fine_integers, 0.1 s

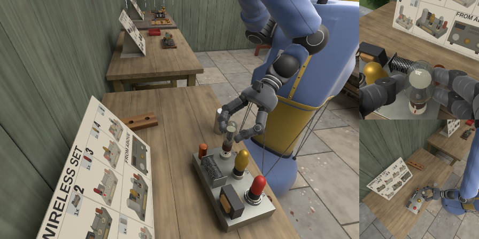R 753 43 166, 78 -11 -61, -15 -99 -1, 35, tips 0 -30 176, 15 26 177, -15 29 178. Base. Camera 1180 239 568, -55 -55 -63, -71 71 0
75296,4344,16554,27632,-2118,13511,3481,0,-2962,17578,1517,2596,17741,-1517,2943,17766,0,0,0

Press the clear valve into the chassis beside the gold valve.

75370,4357,15418,27688,-2005,13517,1976,0,-935,16869,1517,1075,17227,-1517,1124,17252,0,-3,-5
